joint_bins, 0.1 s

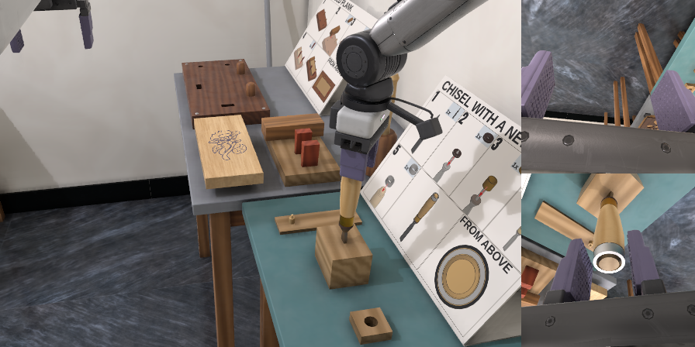R joints -16 87 -35 109 64 -45 -19, 255 -517 223, 0 0 -100, -77 64 0, 36. L joints 60 6 -75 95 61 -103 82, 443 -71 387, 0 0 -100, 0 -100 0, 94. Torso joints 625. Camera -376 -237 623, 83 -17 -53, -19 -98 0

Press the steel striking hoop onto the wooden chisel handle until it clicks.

128 128 128 128 128 128 128 119 128 128 128 128 128 128 128 255 128
